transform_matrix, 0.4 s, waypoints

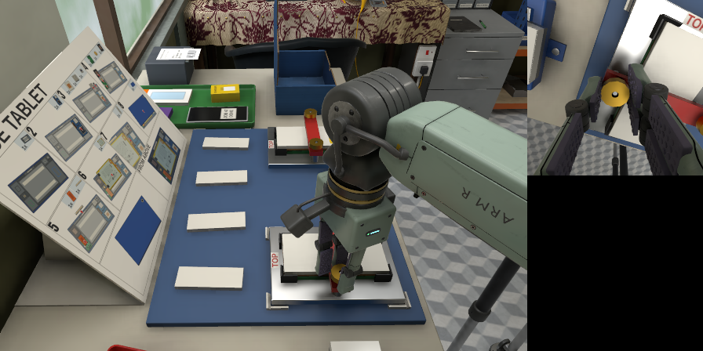R 611 -46 899, 1 0 -100, 11 -99 0, 25. Camera 792 234 1333, -20 -74 -64, -96 27 -1
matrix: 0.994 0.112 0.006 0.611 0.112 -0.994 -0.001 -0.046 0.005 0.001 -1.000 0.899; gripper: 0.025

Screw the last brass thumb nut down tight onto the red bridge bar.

matrix: 0.619 -0.785 0.003 0.609 -0.785 -0.619 -0.005 -0.049 0.006 0.000 -1.000 0.899; gripper: 0.019
